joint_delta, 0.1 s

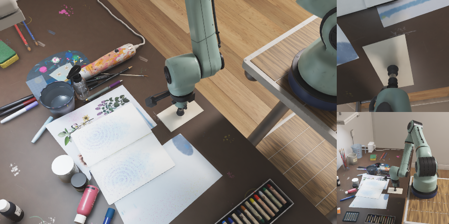R joints 78 69 23 138 -137 33 75, 500 -311 3, 0 0 -100, -5 -100 0, 0. Camera 850 110 843, -32 -44 -84, -80 60 -1

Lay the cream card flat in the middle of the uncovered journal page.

R500492501505504498499500
